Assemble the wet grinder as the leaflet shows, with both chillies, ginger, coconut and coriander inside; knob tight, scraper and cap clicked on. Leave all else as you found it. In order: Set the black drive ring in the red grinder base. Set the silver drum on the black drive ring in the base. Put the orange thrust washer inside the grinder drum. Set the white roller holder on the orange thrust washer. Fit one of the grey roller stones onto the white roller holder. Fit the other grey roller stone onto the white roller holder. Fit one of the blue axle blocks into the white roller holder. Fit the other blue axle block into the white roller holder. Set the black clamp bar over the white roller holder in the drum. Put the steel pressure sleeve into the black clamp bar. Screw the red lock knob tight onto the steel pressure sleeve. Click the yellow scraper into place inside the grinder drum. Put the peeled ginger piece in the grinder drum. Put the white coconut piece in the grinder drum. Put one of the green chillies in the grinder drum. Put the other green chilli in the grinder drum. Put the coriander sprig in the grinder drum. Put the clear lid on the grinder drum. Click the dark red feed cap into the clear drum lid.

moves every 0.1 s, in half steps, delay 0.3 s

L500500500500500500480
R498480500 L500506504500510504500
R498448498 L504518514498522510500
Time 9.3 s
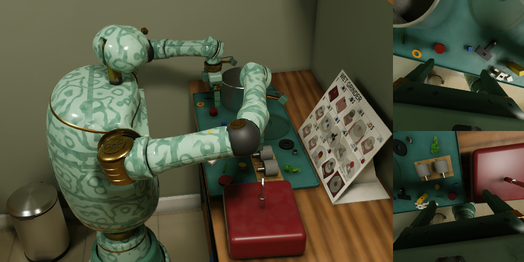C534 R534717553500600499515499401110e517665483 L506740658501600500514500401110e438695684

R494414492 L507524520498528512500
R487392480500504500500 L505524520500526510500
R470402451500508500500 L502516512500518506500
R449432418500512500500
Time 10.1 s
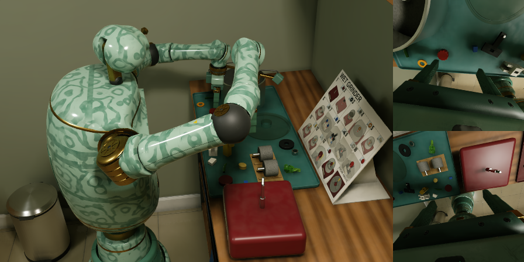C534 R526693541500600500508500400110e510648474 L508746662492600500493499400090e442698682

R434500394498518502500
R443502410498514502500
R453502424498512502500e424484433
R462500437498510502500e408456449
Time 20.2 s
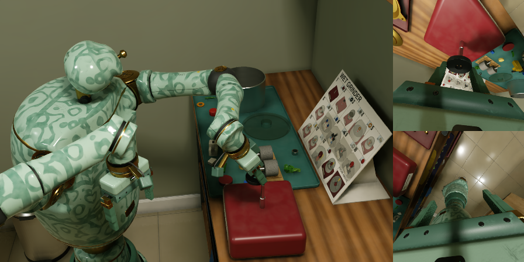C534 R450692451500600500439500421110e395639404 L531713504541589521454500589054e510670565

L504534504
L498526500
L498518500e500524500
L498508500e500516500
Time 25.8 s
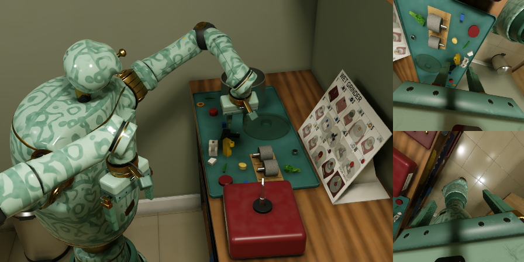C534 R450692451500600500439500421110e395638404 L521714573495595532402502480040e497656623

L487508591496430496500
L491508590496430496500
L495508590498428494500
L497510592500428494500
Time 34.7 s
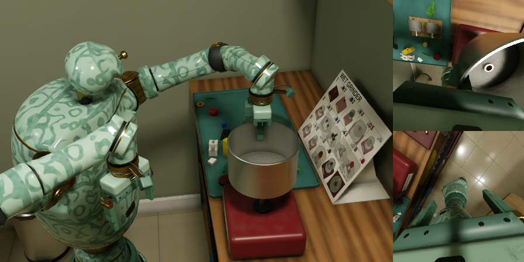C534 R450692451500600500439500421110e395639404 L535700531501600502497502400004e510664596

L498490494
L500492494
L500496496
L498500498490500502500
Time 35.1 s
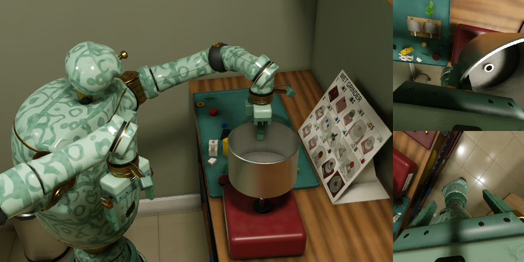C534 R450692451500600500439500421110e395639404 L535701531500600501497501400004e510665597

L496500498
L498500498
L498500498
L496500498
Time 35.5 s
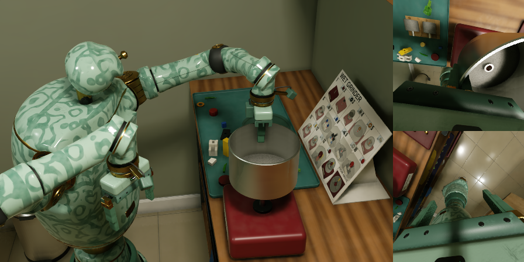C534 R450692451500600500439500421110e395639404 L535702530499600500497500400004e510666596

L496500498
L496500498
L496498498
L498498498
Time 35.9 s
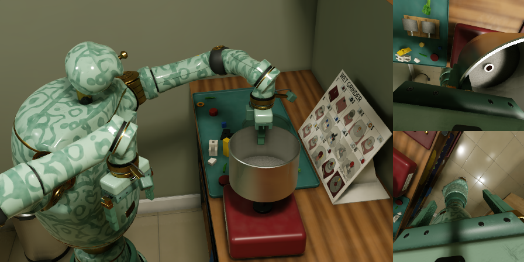C534 R450692451500600500439500421110e395639404 L535704530499600500497500400004e511668597

hold
hold
L496490498
hold
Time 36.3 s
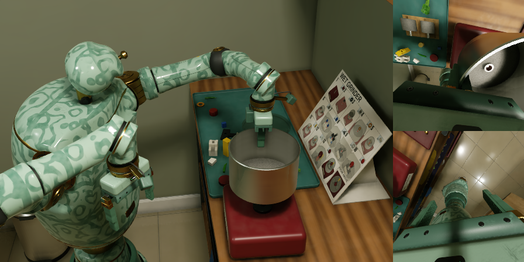C534 R450692451500600500439500421110e395639404 L535706530499600500497500400004e511669597

hold
hold
L496488498
hold
hold
L496488498
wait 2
L498492498
L498494502
L498498502
L496500500
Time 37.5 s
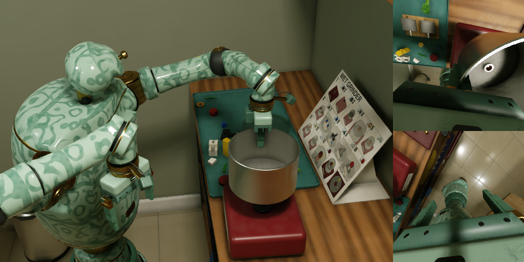C534 R450692451500600500439500421110e395639404 L535706530499600500497500400004e511669597

L496500498
L496500498
L498498498
hold
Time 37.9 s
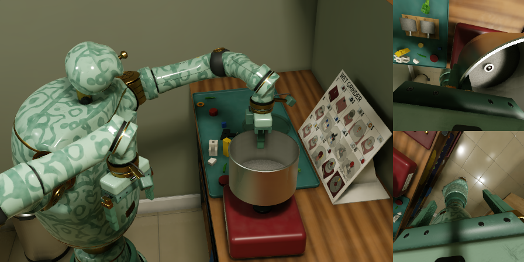C534 R450692451500600500439500421110e395639404 L535708531499600500497500400004e511670598

hold
hold
L496510498
L496532498
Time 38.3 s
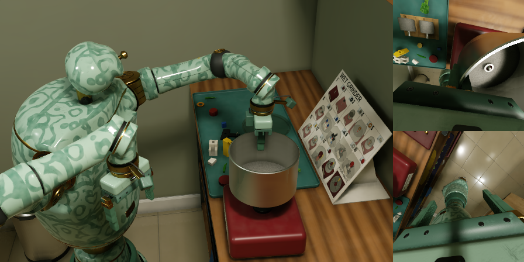C534 R450692451500600500439500421110e395639404 L535710531499600500497500400004e511671598

L496546500e504540502
L498544500e504542498
L496542500
L494538500
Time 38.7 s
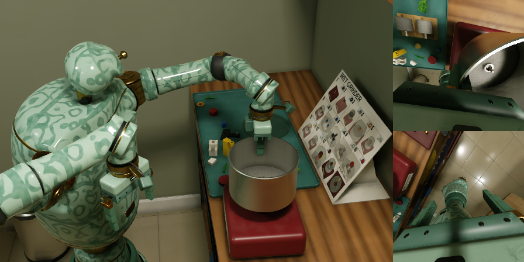C534 R450692451500600500439500421110e395639404 L535715531500600500497500400004e511674598

L496526500
L496514498
L496506498
L496502498
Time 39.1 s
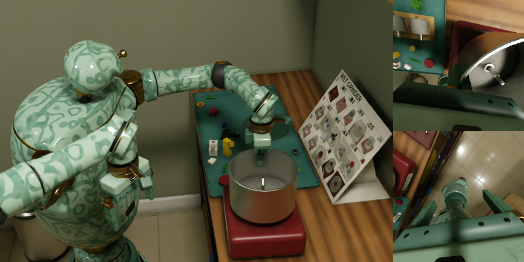C534 R450692451500600500439500421110e395638404 L535726531500600499497499400004e511682599

L496498498
hold
hold
L498490500492500500500
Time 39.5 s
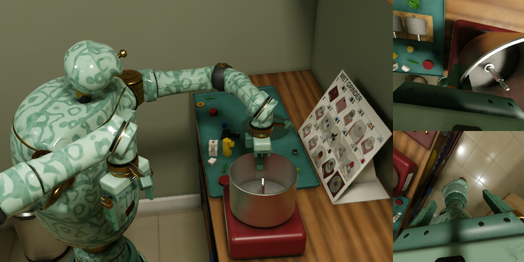C534 R450692451500600500439500421110e395638404 L535729531500600499497499400004e511685600

hold
hold
hold
L498498498500500500522
hold
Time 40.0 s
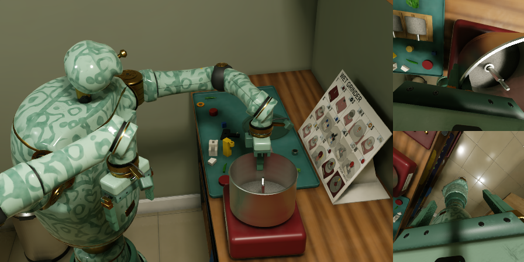C534 R450692451500600500439500421110e395638404 L535729531500600498497498400004e511685600

hold
L500502502498500500500
L500500502
L498478500502500500500
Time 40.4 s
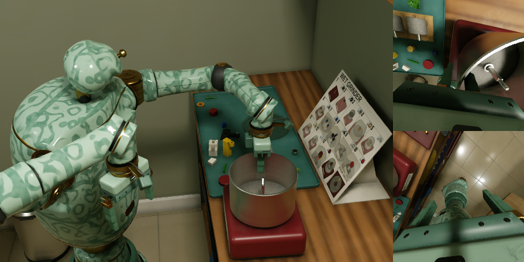C534 R450692451500600500439500421110e395638404 L535728531500600499497499400026e511684599

L496448498
L496414500
L496392506
L487406538
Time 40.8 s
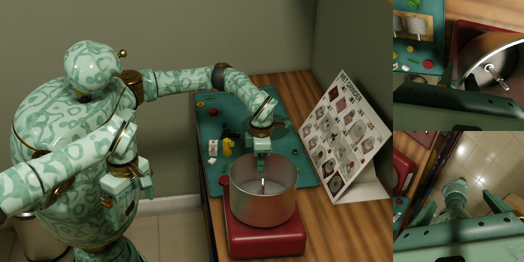C534 R450692451500600500439500421110e395638404 L535727531500600499497499400026e511683599

L477442579
L470486611e466502601
L466516621500498502505e456524612
L464532621e446530610
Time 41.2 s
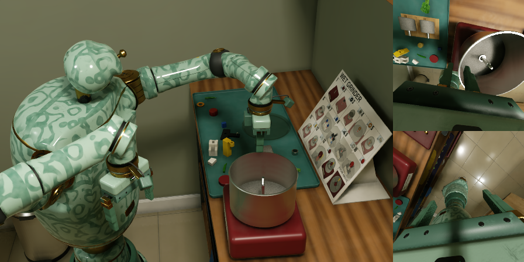C534 R450692451500600500439500421110e395638404 L534708534500600500497500400026e510670601

L464536621502498502515e436530606
L462538621502498502500
L464540621502498502515
L464540621
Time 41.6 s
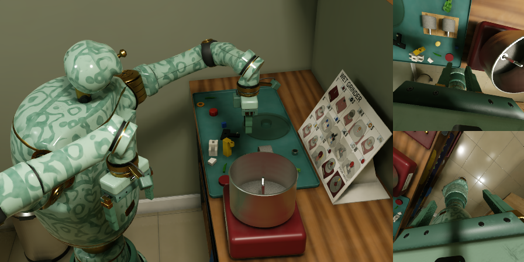C534 R450692451500600500439500421110e395638404 L528709558500600499498499400031e501673624

L464540621502498502505
L464538621500496500500
L464538621
L464538621502498500500
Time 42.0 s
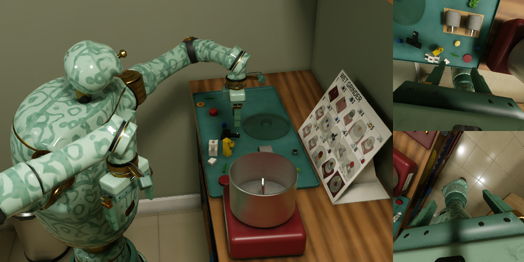C534 R450692451500600500439500421110e395638404 L521717583500600499499499400061e484678644

L466538619
L466538619500498500500
L466536619500498500500e403508517
L466536619e416514509
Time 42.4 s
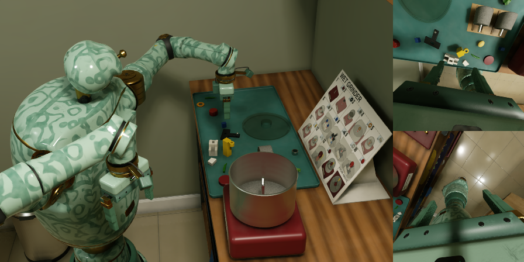C534 R450692451500600500439500421110e395638404 L514725609500600499501499400066e460680657

L466538617502498500500e424516505
L466538617502496500500e432516500
L466536617e446518498
L466538619502498500500e458524495
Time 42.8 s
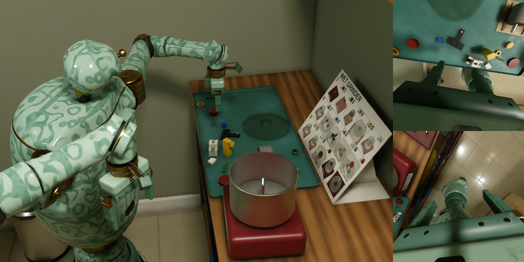C534 R450692451500600500439500421110e395638404 L507733634500600499502499400066e439681661

L468536619e468526495
L468538619502498498500e478530495
L468536617e488524496
L470536613502498500500e502524498
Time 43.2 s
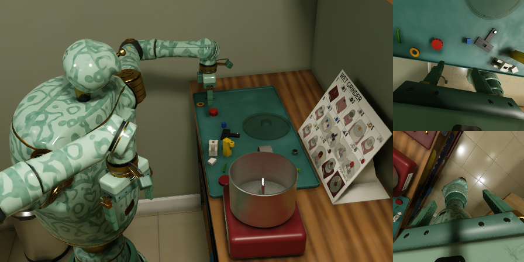C534 R450692451500600500439500421110e395638404 L500741659500600499504499400066e427685661

L474534605502498500500e514520502
L483534575e516520497
L491534538
L498522514
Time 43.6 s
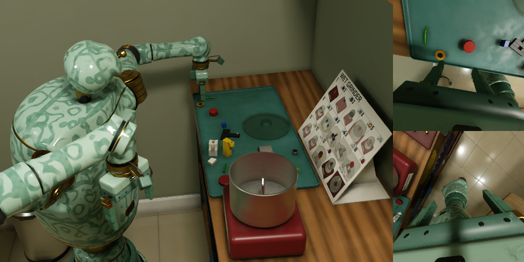C534 R450692451500600500439501421110e395638404 L493749684500600499505499400066e425691660

hold
hold
hold
hold
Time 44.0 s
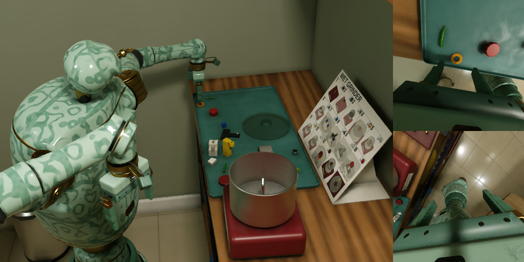C534 R450692451500600500439500421110e395638404 L491756695500600499506499400066e427694660

L502500500
L504502502
hold
hold
hold
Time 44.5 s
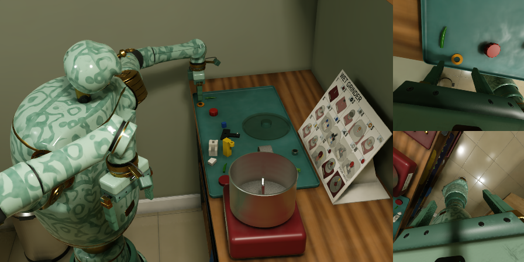C534 R450692451500600500439500421110e395638404 L491756695500600500506500400066e427694660

L498506502500492500495
L498514504500482500486
L500522504500478500500
L500530504500476500500
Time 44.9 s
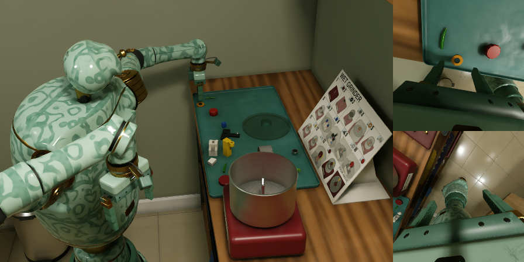C534 R450692451500600500439500421110e395638404 L491756695500600500506500400066e428694660

L500536504500484500500
L500538502500492500500
L500534500e504518496
L498524500
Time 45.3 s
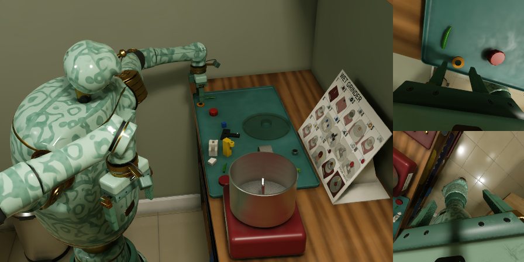C534 R450692451500600500439500421110e395638404 L491761696500600500520500402052e429695660

L498512500
hold
hold
L500500500500500500472
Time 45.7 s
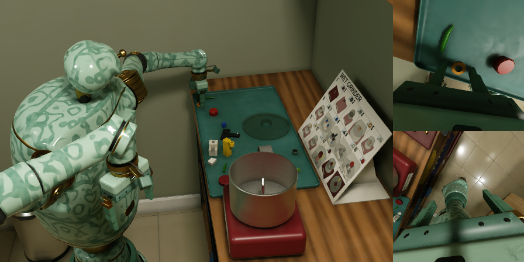C534 R450692451500600500439500421110e395638404 L491768696500600500524500403052e430698659

L500500500
hold
hold
hold
hold
